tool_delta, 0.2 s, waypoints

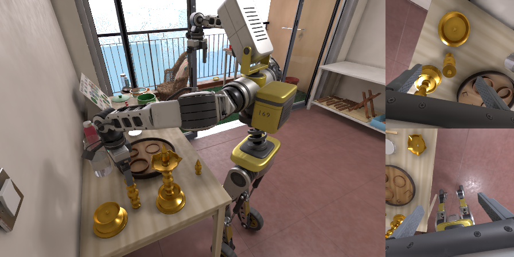R 20 272 1089, 0 100 0, 66 0 75, 110. L -257 487 486, -1 100 -1, -62 0 79, 110. Base. Camera 689, -1 54 84, 100 2 0

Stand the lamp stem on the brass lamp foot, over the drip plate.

R500500500 L488502505500499484500 B500500500
